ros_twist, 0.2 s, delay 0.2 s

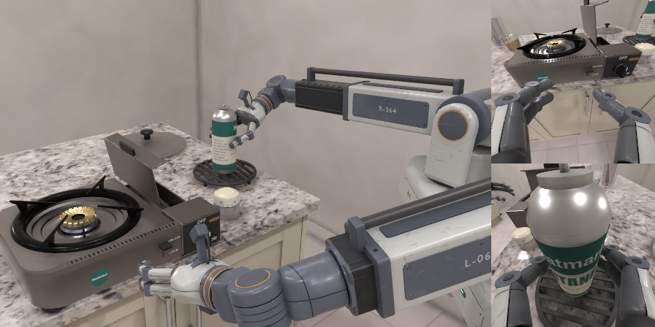R 584 -422 1029, 58 69 -43, 76 -65 -1, 57, tips 0 -37 145, 12 36 146, -12 38 146. L 602 125 1010, 62 -70 -36, -77 -62 -13, 59, tips 0 39 146, 12 -38 146, -12 -38 147. Camera 440 711 1457, 7 -91 -40, -100 -8 2

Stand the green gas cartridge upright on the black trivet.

right_twist: {linear: {x: -0.001, y: 0.000, z: -0.005}, angular: {x: 0.00, y: 0.00, z: 0.00}}
right_gripper: {position: 0.046}
right_thumb: {thumb_x: 0.000, thumb_y: -0.188, thumb_z: 0.064}
right_index: {index_x: 0.000, index_y: 0.150, index_z: 0.044}
right_middle: {middle_x: 0.000, middle_y: 0.150, middle_z: 0.040}
left_twist: {linear: {x: 0.000, y: 0.000, z: 0.000}, angular: {x: 0.00, y: 0.00, z: 0.00}}
left_gripper: {position: 0.060}
left_thumb: {thumb_x: 0.000, thumb_y: 0.000, thumb_z: 0.000}
left_index: {index_x: 0.000, index_y: 0.000, index_z: 0.000}
left_middle: {middle_x: 0.000, middle_y: 0.000, middle_z: 0.000}
